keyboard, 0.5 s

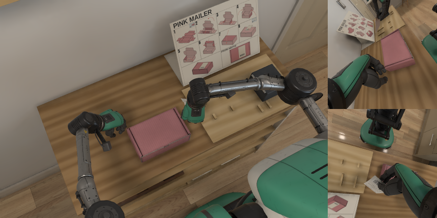R 126 1016 517, -5 73 68, 4 69 -73, 0, tips 16 42 123, 21 54 125, 5 52 125, -13 49 121, -28 60 109. L -164 1065 430, -4 100 -3, -75 -5 -66, 12, tips 15 -34 124, 21 -60 125, 4 -60 126, -13 -61 121, -27 -63 109. Base. Camera 2004, 1 90 44, 100 -1 0

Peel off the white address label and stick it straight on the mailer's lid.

R> a95 f7 s39 i1 q20
